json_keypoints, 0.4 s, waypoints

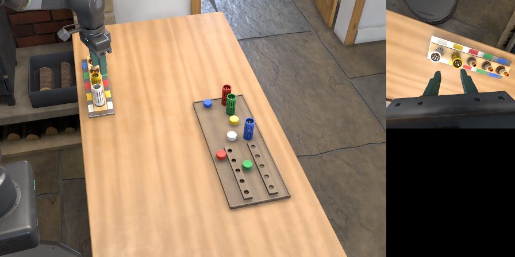R 421 307 133, 0 0 -100, -33 94 0, 41. Base. Camera 359 -895 1040, 20 68 -71, 96 -28 0
{"arm": {"points": [420.4, 306.6, 253.5, 431.1, 278.1, 133.5, 410.7, 335.5, 133.5]}, "base": [0.0, 0.0, 0.000]}

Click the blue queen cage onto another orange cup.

{"arm": {"points": [541.4, 214.3, 255.4, 551.8, 185.6, 135.4, 531.5, 243.0, 135.3]}, "base": [-0.1, -0.1, 0.000]}
